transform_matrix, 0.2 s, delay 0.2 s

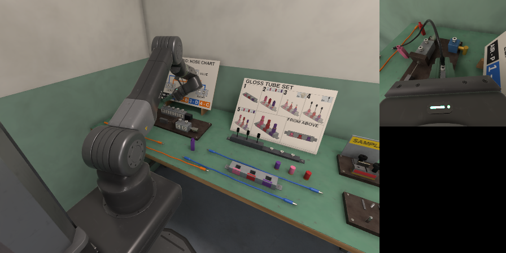R 668 311 109, -31 82 -48, 93 36 0, 10. Base. Camera -140 -344 562, 72 43 -54, 50 -87 -2
matrix: -0.173 0.934 -0.312 0.668 0.449 0.357 0.819 0.311 0.877 0.001 -0.481 0.109; gripper: 0.010
base: 0.000 0.000 0.000

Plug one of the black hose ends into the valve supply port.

matrix: -0.173 0.934 -0.313 0.668 0.448 0.357 0.819 0.310 0.877 0.001 -0.480 0.110; gripper: 0.000
